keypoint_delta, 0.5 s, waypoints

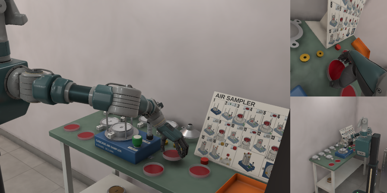R 118 725 1259, 0 100 1, 94 0 -33, 79, tips 16 1 124, 21 93 126, 4 96 125, -13 92 122, -27 91 109. Base. Camera 772, 0 35 94, 100 1 0

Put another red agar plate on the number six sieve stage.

R464343520509500474491499528t500518500i500490501m501494500r500498500l500500500 B500500500
